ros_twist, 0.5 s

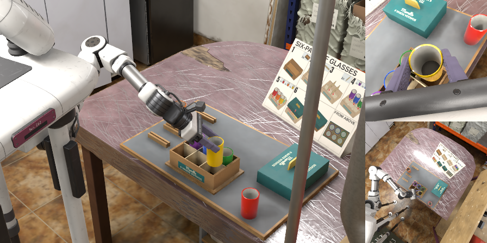R 524 -390 184, 37 -66 -66, -87 -49 0, 52. Base. Camera -666 -967 1175, 71 41 -57, 50 -87 -1

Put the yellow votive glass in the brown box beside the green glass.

twist: {linear: {x: 0.002, y: 0.011, z: -0.024}, angular: {x: 0.00, y: 0.00, z: 0.03}}
gripper: {position: 0.046}
cmd_vel: {linear: {x: 0.000, y: 0.000}, angular: {z: 0.000}}
